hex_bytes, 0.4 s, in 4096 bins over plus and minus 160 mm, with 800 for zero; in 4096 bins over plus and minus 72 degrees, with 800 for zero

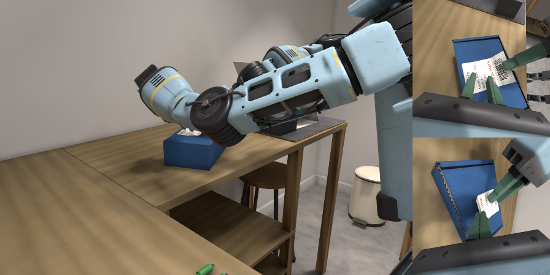R 13 246 940, -65 74 20, -71 -68 21, 0. L -59 254 942, 44 75 50, 74 1 -67, 24. Base. Camera 359, 0 30 96, 100 0 0

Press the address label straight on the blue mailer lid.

7FB78F865800800800FFF7AC7F4884800800800C76800800800
